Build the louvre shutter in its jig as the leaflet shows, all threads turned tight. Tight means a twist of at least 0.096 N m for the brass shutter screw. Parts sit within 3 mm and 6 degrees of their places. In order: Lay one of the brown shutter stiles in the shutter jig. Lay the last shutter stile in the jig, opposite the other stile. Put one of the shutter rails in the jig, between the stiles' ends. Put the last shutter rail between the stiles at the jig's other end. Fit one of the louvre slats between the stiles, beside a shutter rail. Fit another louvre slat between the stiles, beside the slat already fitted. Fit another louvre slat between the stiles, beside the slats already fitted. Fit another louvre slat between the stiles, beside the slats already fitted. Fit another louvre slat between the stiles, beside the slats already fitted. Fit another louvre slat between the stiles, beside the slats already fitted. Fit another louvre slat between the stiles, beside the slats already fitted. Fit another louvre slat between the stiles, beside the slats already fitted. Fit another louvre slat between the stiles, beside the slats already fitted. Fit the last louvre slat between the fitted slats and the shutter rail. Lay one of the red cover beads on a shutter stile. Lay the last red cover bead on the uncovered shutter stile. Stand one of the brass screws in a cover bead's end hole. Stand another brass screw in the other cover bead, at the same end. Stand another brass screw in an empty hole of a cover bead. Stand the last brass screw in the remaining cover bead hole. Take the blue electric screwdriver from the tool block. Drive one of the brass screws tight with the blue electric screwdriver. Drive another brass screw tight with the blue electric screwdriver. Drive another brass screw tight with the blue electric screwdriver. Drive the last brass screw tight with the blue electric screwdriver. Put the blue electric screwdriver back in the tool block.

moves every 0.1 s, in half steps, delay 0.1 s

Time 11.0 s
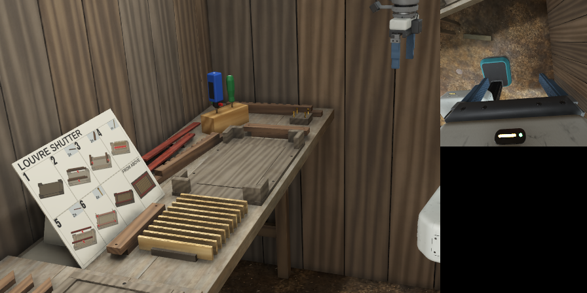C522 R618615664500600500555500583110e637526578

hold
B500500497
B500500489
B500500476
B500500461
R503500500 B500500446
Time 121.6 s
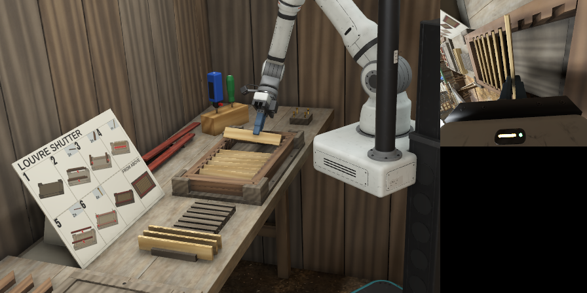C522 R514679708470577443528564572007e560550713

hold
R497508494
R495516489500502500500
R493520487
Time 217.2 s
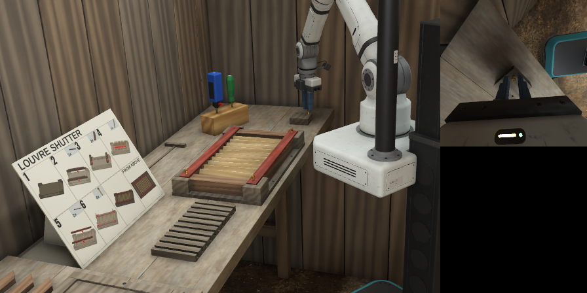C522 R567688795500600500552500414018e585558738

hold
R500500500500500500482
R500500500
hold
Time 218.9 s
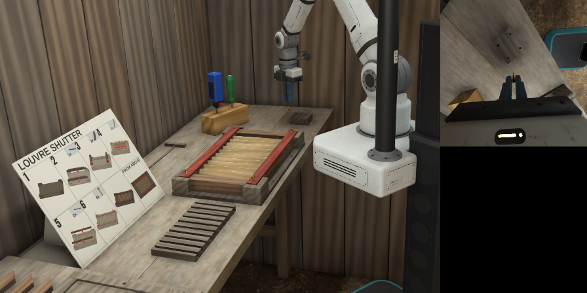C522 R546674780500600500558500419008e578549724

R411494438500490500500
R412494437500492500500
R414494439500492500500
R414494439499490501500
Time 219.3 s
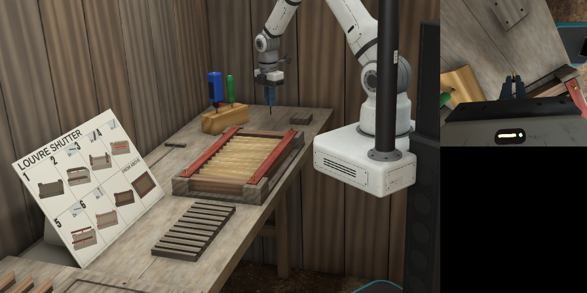C522 R527673767500600500563500422008e569547717

R412494440499490501500
R412494440499492501500
R412494440500492500500
R417496441500492500500
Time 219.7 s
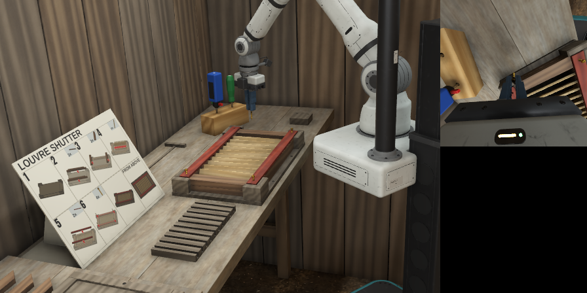C522 R510672755500600500568500427008e560548711

R429494449500492500500
R447496462499494501500
R471498481
hold
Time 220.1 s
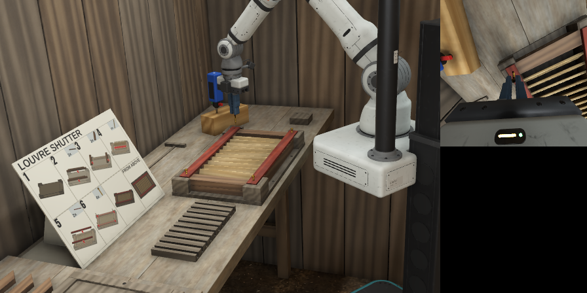C522 R496671745500600500572500430008e553550705

R500498500
hold
hold
hold
R501512501
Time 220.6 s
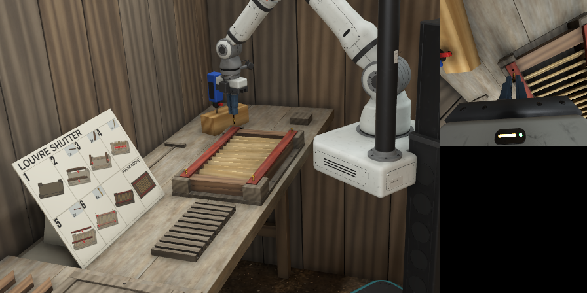C522 R496671745500600499572500430008e553550705

R500522503
R500524503
R500516503
R500510500
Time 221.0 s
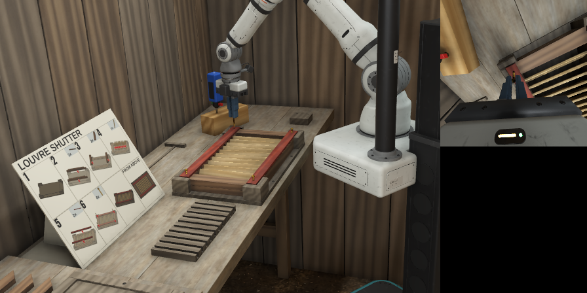C522 R496674745500600499572500430008e551552706

R500508500
R500506500
hold
hold
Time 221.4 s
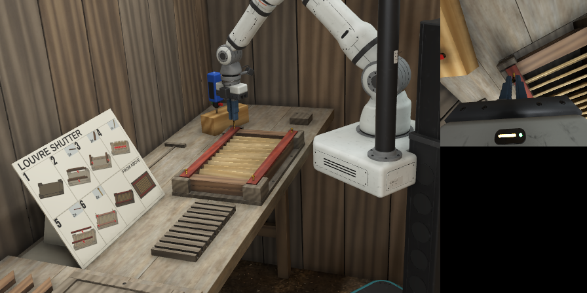C522 R496676745500600499572500430008e550553707

hold
R499506499
R499514499
R499520499
R500524500
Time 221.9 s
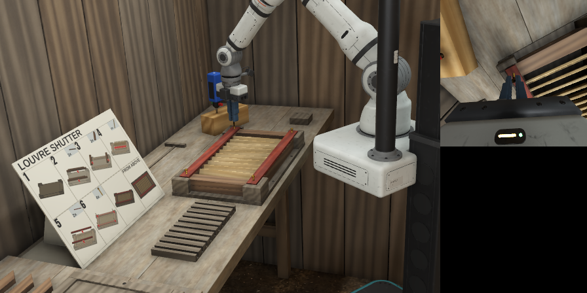C522 R496678745500600500572500430008e550554707

R501520499
R500514500
R500510500
R500508500
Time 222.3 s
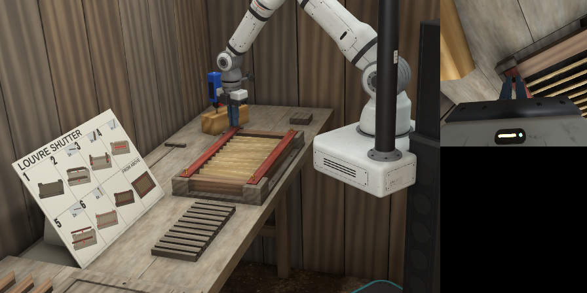C522 R496682745500600499572500430008e548556708

hold
hold
hold
R500498500503500500510
hold
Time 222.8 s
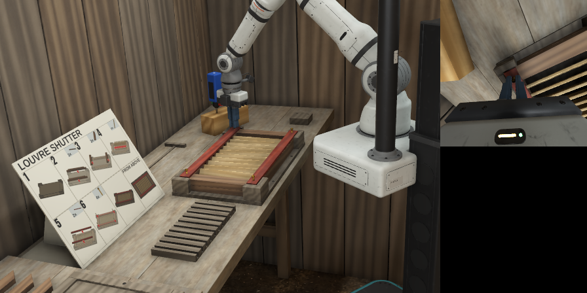C522 R496683745500600499572500430008e548556709

R500498500500500500500
hold
hold
hold
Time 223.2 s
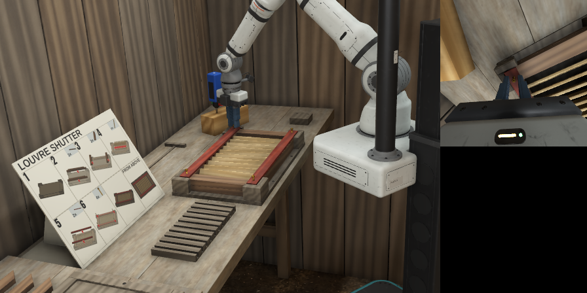C522 R496683745500600500571500430018e548556708

R500474500500500500540
R497446506500500500540
R488422520500498500540
R481416535500498500532
